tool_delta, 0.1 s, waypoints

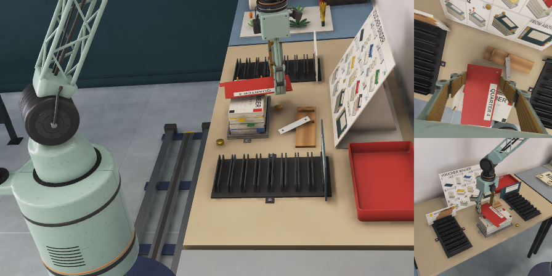R 115 818 1500, 0 100 0, 2 0 -100, 104. Camera 942, -8 56 83, 99 13 0

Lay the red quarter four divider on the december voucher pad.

R484503491500499467488
